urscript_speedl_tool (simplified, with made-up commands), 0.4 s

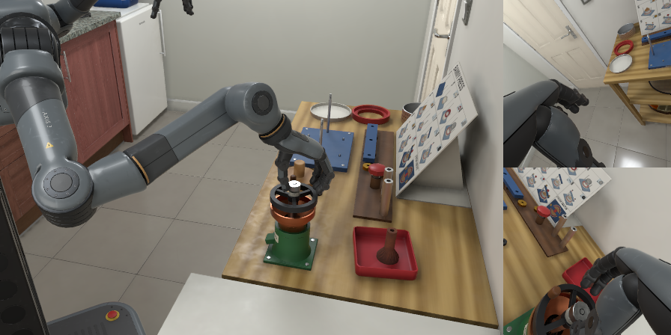R 101 522 839, 1 100 1, 98 -1 18, 45, tips 14 13 123, 26 75 124, 6 75 125, -15 75 121. L -252 328 1543, 0 100 0, -88 0 -47, 96, tips 17 13 122, 29 -106 123, 6 -107 125, -18 -107 121. Camera 705, 0 50 87, 100 1 0

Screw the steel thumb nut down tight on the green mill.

right: speedl(in_tool([0.004, -0.035, -0.002, 0.00, 0.00, -0.10]), a=5)
right: rq_move(158)
right: set_thumb([0.004, 0.011, 0.001])
right: set_index([0.000, 0.000, 0.000])
right: set_middle([0.000, 0.000, 0.000])
right: set_ring([0.000, 0.000, 0.000])
left: speedl(in_tool([-0.009, 0.005, 0.001, 0.00, 0.00, 0.00]), a=5)
left: rq_move(0)
left: set_thumb([0.000, 0.000, 0.000])
left: set_index([0.000, 0.000, 0.000])
left: set_middle([0.000, 0.000, 0.000])
left: set_ring([0.000, 0.000, 0.000])
